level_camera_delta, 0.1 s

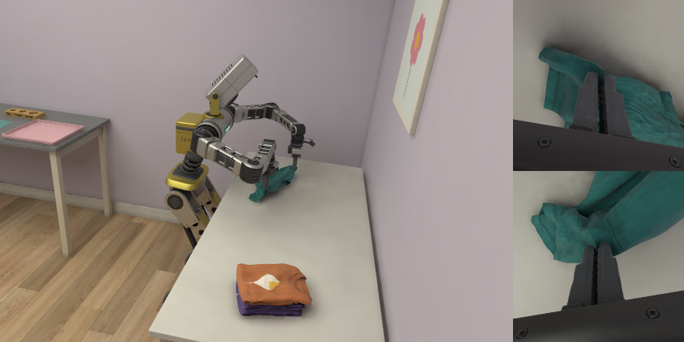R 118 882 1777, 2 100 6, 79 -6 62, 2. L 281 883 2037, 2 100 -1, -7 0 -100, 4. Base. Camera 1735, 3 41 91, 100 -8 0

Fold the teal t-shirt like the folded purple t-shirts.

R498470498503501499498 L502470495500506498502 B500500500
